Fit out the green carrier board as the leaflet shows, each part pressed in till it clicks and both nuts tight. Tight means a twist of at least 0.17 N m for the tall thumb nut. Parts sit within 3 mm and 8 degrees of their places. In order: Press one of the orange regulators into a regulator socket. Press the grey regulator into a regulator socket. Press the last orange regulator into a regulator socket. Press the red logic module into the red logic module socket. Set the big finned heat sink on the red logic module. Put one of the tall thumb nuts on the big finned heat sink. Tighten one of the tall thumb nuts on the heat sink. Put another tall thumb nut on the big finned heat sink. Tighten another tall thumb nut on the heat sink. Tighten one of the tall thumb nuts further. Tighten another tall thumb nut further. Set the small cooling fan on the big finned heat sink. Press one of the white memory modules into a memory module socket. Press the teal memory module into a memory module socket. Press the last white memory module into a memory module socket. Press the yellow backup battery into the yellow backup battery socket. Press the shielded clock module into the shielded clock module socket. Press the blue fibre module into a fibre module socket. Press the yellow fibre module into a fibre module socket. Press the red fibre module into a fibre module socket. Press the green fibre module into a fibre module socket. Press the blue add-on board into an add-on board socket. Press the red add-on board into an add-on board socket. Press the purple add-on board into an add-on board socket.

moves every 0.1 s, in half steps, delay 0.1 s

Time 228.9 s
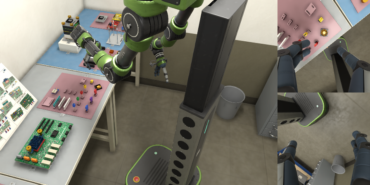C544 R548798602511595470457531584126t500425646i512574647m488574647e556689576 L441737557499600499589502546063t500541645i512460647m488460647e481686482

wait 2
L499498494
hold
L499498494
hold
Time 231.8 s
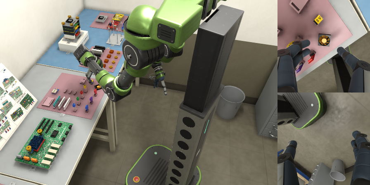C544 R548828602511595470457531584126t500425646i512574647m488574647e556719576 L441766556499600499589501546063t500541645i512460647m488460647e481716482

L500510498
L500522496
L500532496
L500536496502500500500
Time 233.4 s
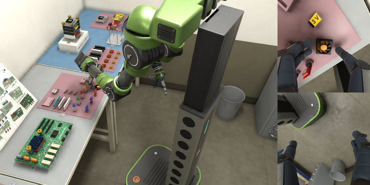C544 R548828602511595470457531584126t500425646i512574647m488574647e556719576 L441779557500600500589500546054t500536646i512465647m488465647e480716482

L500506498t500495500i500506500m500505500
Lt500495500i500506500m500505500
Lt500495500i500506500m500505500
Lt500494500i500506500m500506500
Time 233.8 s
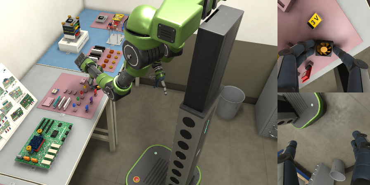C544 R548828602511595470457531584126t500425646i512574647m488574647e556719576 L440780557500600500589500546042t500530646i512471647m488471647e480716482

R500498498 Lt500494500i500506500m500506500
Lt500499500i500502500m500501500
Lt500488496i500510497m500509497
Lt500476490i500519493m500518493
L502498496t500468485i500526490m500525491
L502480496500498500500m500525491
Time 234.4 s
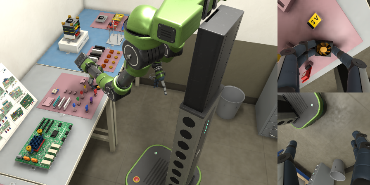C544 R548828602511595470457531584126t500425646i512574647m488574647e556719576 L440780557500600500589500546034t500526645i512474647m488474646e480716482

L497456490500496500500
L485426471500484500500t500471487m500526491
L473408444500468500500
L458404413498450500500
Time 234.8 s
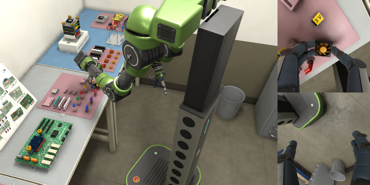C544 R548828602511595470457531584126t500425646i512574647m488574647e556719576 L440774555500600500587500549033t500524644i512474647m488474646e481717481

L446410390498438500500
L436424373498428500500
L434436367498424500500
L431446364498420500500
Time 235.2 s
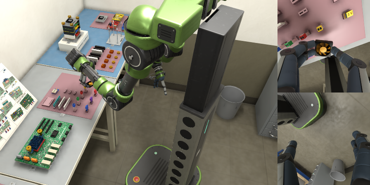C544 R548828602511595470457531584126t500425646i512574647m488574647e556719576 L431758538500600499566501575033t500524644i512474647m488474646e483721470

L429452362498420500500
L427458360498418500500
L429464360498418500500
L429472358498418500500
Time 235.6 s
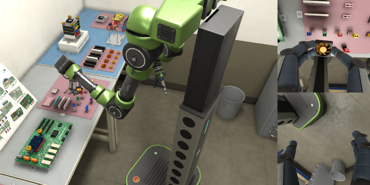C544 R548828602511595470457531585126t500425646i512574647m488574647e556719576 L418749514501600499522501597033t500524644i512474647m488474646e485724460

L427476358498418500500
L425482358498416500500
L425486358496416500500
L427492356496416500500
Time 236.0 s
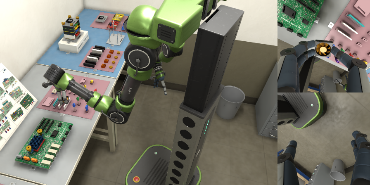C544 R548828602511595470457531585126t500425646i512574647m488574647e556719576 L405745490502600499472501596033t500524644i512474647m488474646e484724454

L427498356496416500500
L427508356496416502500
L427518358496418502500
L430534366496422502500
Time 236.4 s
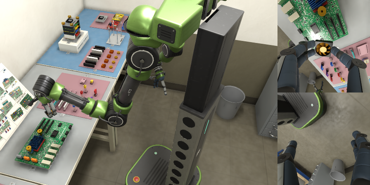C544 R548828602511595471457531585126t500425646i512574647m488574647e556719576 L391744465503600499428503569033t500524644i512474647m488474646e481723449

L435546377496428500500
L451562406498444500500
L466566435498462502500
L485562465498480502500
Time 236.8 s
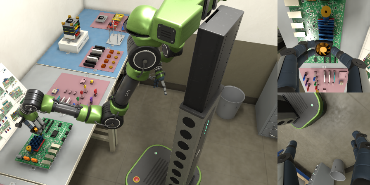C544 R548828602511595471457531585126t500425646i512574647m488574647e556719576 L379751443504600500405503532033t500524644i512474647m488474646e476722445

L495548484
L500528496
hold
hold
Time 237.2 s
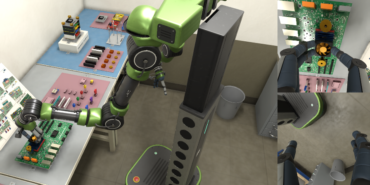C544 R548828602511595471457531585126t500425646i512574647m488574647e556719576 L377761439503600500403503523033t500524644i512474647m488474646e477722444

L502500500
L502500500
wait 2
L502498502
hold
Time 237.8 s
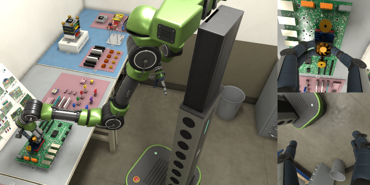C544 R548828602511595471457531585126t500425646i512574647m488574647e556719576 L377761439503600500403503523033t500524644i512474647m488474646e477722444

L504498502
hold
hold
hold
L500500498
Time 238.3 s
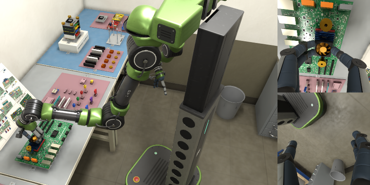C544 R548828602511595471457531585126t500425646i512574647m488574647e556719576 L377761439503600500403503523033t500524644i512474647m488474646e477722444

L500500496498500500500
hold
L502500498
L502502498
L502504500
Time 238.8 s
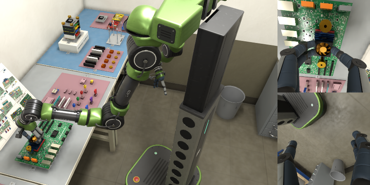C544 R548828602511595471457531585126t500425646i512574647m488574647e556719576 L377761439503600499403503523033t500524644i512474647m488474646e477722444

L502506500
L502508500
L504510498
L502510498
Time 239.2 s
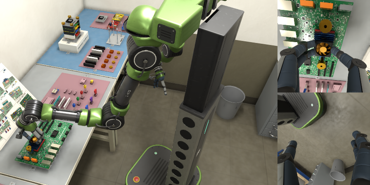C544 R548828602511595471457531585126t500425646i512574647m488574647e556719576 L377763439503600499403503523033t500524644i512474647m488474646e477722444

L502508500
L502504500
hold
Lt500472488i500527490m500526490
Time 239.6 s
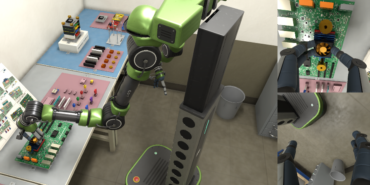C544 R548828602511595471457531585126t500425646i512574647m488574647e556719576 L377764439503600499403503523033t500524644i512474647m488474646e478722444

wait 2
Lt500485495i500514496m500514496
L502500500t500499500i500501500m500500501
Lt500501500i500499500m500499500
L502498500t500502500i500497500m500497500
L502496500t500503500i500497500m500497500
L502492500502498502500t500507500i500494500m500494500
L504486500502498504500t500507501
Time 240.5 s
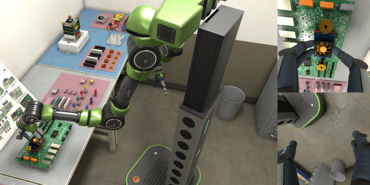C544 R548828602511595471457531585126t500425646i512574647m488574647e556719576 L377764439503600499403503523041t500529645i512470647m488470647e478722444

L504482500503500506500
L504482500501500506500
L504486500
L504492500500500502500
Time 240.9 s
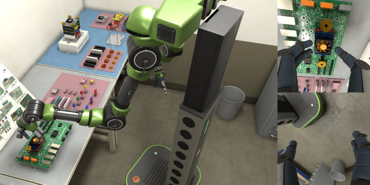C544 R548828602511595471457531585126t500425646i512574647m488574647e556719576 L378761439500600500403500523051t500535646i512466647m488466647e479723444

hold
L502498498
hold
hold
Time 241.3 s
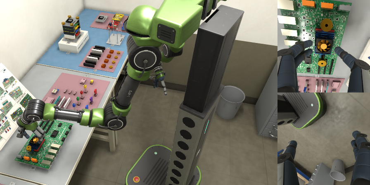C544 R548828602511595471457531585126t500425646i512574647m488574647e556719576 L378760439499600500403499523051t500535646i512466647m488466647e479723444

Lt500496500i500504500m500504500
L502496500t500488500i500512500m500512500
Lt500488500i500512500m500512500
L502498500t500488500i500513500m500512500
Lt500495499i500504499m500504499
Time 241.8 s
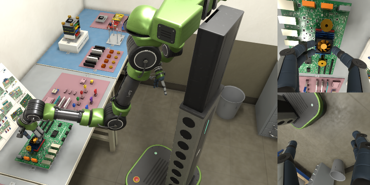C544 R548828602511595471457531585126t500425646i512574647m488574647e556719576 L378760439499600500403499523033t500525646i512475647m488475647e479723444

L502502498t500486495i500511497m500511497
Lt500496499i500503499m500503499
Lt500488496i500510497m500510497
L502500500t500505502i500498501m500499501
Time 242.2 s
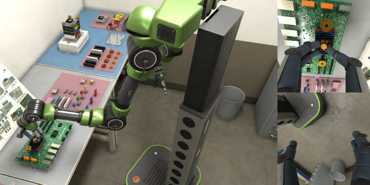C544 R548828602511595471457531585126t500425646i512574647m488574647e556719576 L378761439499600500403499523012t500514643i512485645m488485645e479723444

L502502500i500497502
L502508500t500507503m500496502
L502514500
L502518500
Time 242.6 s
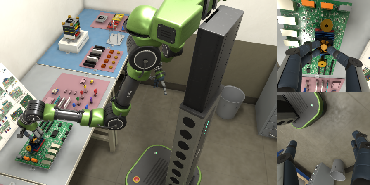C544 R548828602511595471457531585126t500425646i512574647m488574647e556719576 L378761439499600500403499523016t500517645i512484646m488484646e479723444

L502526500502500500500
L502530500m500499501
L502532498t500502501i500499501
Lm500498501
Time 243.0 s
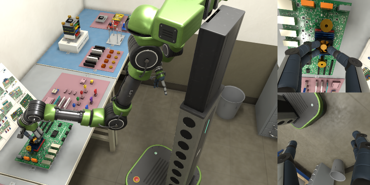C544 R548828602511595470457531584126t500425646i512574647m488574647e556719577 L378761439498600500403498523016t500517645i512483646m488484646e479723444

L502530500
Lm500498502
Lt500503502i500499502
hold
L502528500t500506501i500496502m500495502
L502520500t500507501
L502510500i500495502m500494502
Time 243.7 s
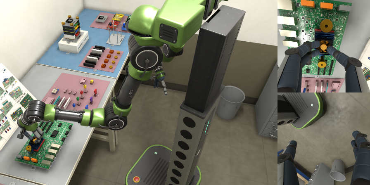C544 R548828602511595470457531584126t500425646i512574647m488574647e556719577 L378761439498600500403498523016t500517645i512483646m488484646e479723444

L502502500t500507502
L504492500t500503501i500494502m500493502
L506476499t500498500m500493502
L508456497t500497499
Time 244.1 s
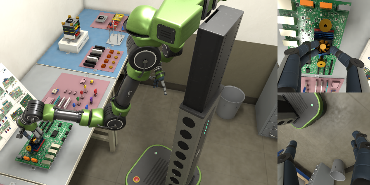C544 R547828602511595471457531585126t500425646i512574647m488574647e556719576 L377761439499600500403499523027t500523646i512480647m488479647e479723444

L506436497500500500500i500501500m500501500
L506426495i500502499m500504499
L506434495500500498500i500503499
L506450495500500498500
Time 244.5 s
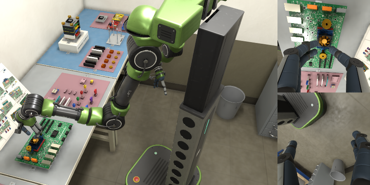C544 R548828602511595471457531585126t500425646i512574647m488574647e556719576 L378750439499600500403499523024t500521645i512479647m488479647e478722444

L504472498
L504488498500500498500
hold
L502498500
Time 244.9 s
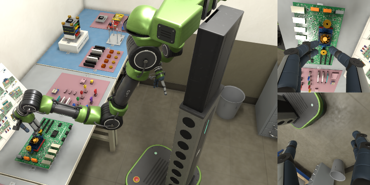C544 R548828602511595471457531585126t500425646i512574647m488574647e556719576 L379745438501600500403500523023t500521645i512481647m488480647e475721444

hold
hold
B502495500
B506485500
B510474501
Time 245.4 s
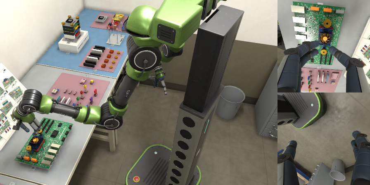C544 R548827603511595471457531585126t500425646i512574647m488574647e556719577 L379746439501600501403501523023t500521645i512481647m488480647e475721444

B514464501
B518455501
B521448501
B522444502
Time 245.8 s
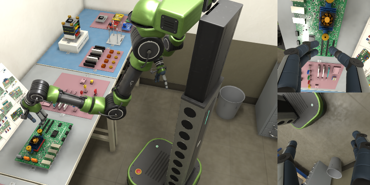C544 R551828620511595471456531584126t500425646i512574647m488574647e559719593 L383745457501600500403501523023t500521645i512481647m488480647e479721459

B523440502
B524439501
B525439501
B524441501
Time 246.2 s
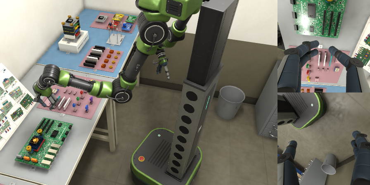C544 R557828648511595471456531584126t500425646i512574647m488574647e565719619 L389745483501600500403501522023t500521645i512481647m488480647e485721486

B522444501
B519450501
B516458501
B513467501
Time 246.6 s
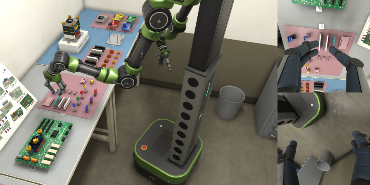C544 R561828673511595470456532584126t500425646i512574647m488574647e569719645 L394745508501600500402501522023t500521645i512481647m488480647e490721511

B509477501
B505487500
hold
hold
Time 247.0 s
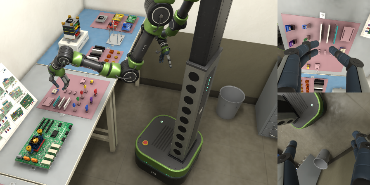C544 R563828682511595470456532584126t500425646i512574647m488574647e572719656 L396745517501600500402501522023t500521645i512481647m488480647e493721522

hold
hold
hold
hold
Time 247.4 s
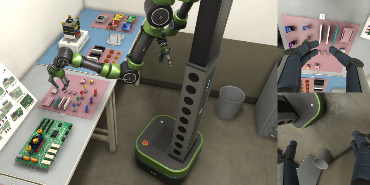C544 R563828681511595471456531584126t500425646i512574647m488574647e572719656 L396746516501600500402501522023t500521645i512481647m488480647e493721522

L506510501500500498500i500501500m500502500
L508526497500500496500t500492498i500507498m500507498
L512548495497502492500t500497500i500504500m500504500
L514566495497502490500t500493498i500506498m500507498
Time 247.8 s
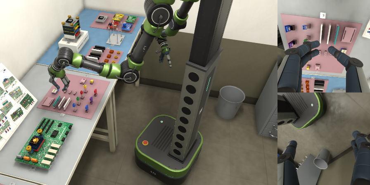C544 R563828681511595471456531584126t500425646i512574647m488574647e572719656 L397748516502600500402502522016t500517645i512484646m488484646e493722523

L516578497497502488500t500483493i500513495m500514495
L516582499497502488500t500497499i500503499m500503499
L512576499t500506503i500496502m500495502
L510566499497500494500
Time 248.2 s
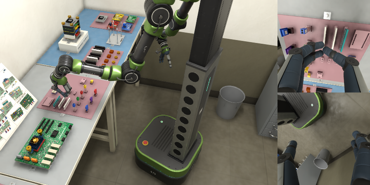C544 R563828681511595471456531584126t500425646i512574647m488574647e572719656 L399762516509600498403510523000t500508642i512491644m488492644e495722523

L506552497
L504542500
L502532500
L502524500
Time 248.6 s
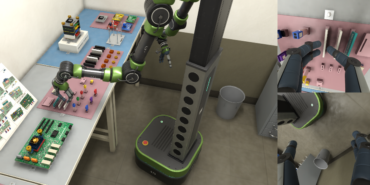C544 R563828681511595471456531584126t500425646i512574647m488574647e572719656 L400771516511599497403512523013t500516646i512486646m488485646e496723523

L502514500
hold
hold
L502500498
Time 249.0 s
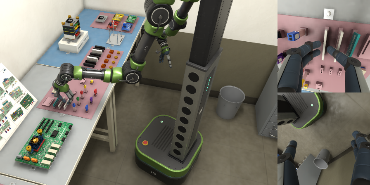C544 R563828681511595471456531584126t500425646i512574647m488574647e572719656 L400774516511599497403512523013t500516646i512486646m488485647e496723523

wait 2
L502500496
L499500494502502502500
L499500494
hold
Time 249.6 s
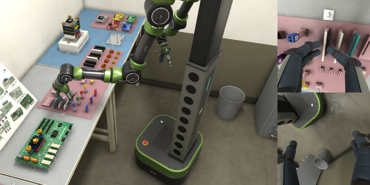C544 R563828681511595471456531584126t500425646i512574647m488574647e572719656 L400774515511599497403511523013t500516646i512486646m488485647e496723523

hold
hold
Lt500495500i500504500m500505500
L502500500
Lt500495500i500504500m500505500
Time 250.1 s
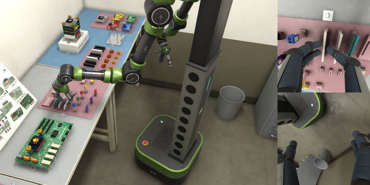C544 R563828681511595471456531584126t500425646i512574647m488574647e572719656 L400774515511599498403511524009t500514646i512487646m488487647e496723523

Lt500495500i500504500m500505500
Lt500495500i500504500m500505500
Lt500500499i500502500m500501500
Lt500485492i500511495m500511494
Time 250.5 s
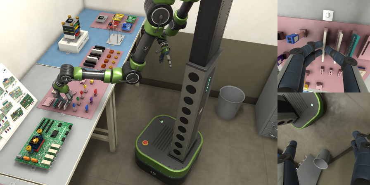C544 R563828681511595471456531584126t500425646i512574647m488574647e572719656 L400774515510599498403511524002t500510646i512490647m488491647e496723523

L500494498t500472481i500521488m500522487
L499478494t500463472i500529482m500530481
L496458482t500465474m500529482
L489444449500498498500t500467476
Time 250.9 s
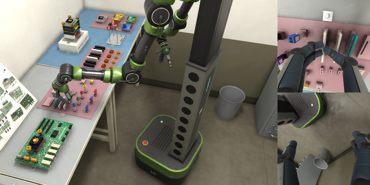C544 R563828681511595471456531584126t500425646i512574647m488574647e572719656 L399773514511599498403511524000t500507643i512492646m488492646e496723523

L478438414
L467442379500500496500
L463452357500500496500
L460464349497500494500
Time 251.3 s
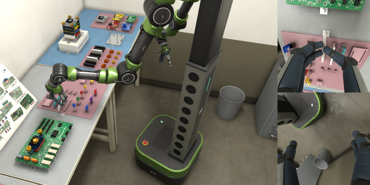C544 R563828681511595471456531584126t500425646i512574647m488574647e572719656 L395763499512599498404512523000t500507643i512492646m488492646e490720518

L463478353
L468496374498500496500
L477512400
L486524437
